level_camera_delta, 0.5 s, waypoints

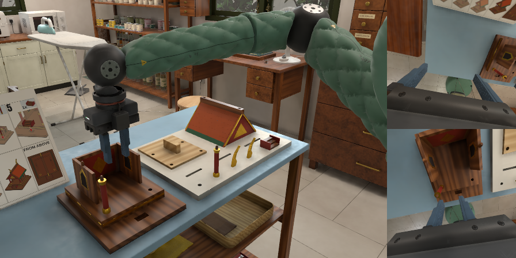R -182 362 672, 0 100 0, 72 0 69, 36. L -449 271 494, 0 100 0, 74 0 67, 110. Camera 548, 0 41 91, 100 1 0

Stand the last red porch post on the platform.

R669489615500500500506 L500500499500500500500
